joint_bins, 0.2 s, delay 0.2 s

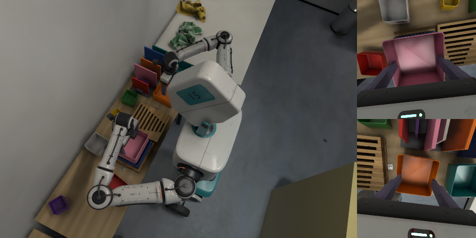R joints 110 74 -111 127 93 -85 56, 349 -314 967, 0 0 -100, -8 -100 0, 91. L joints 92 34 -80 116 96 -99 81, 375 107 1025, 0 0 -100, -2 -100 0, 120. Torso joints 399. Base. Camera 94 427 2172, 9 -43 -90, -91 -39 10

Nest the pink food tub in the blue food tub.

128 128 128 128 128 128 128 181 128 128 128 128 128 128 128 255 128 128 128 128
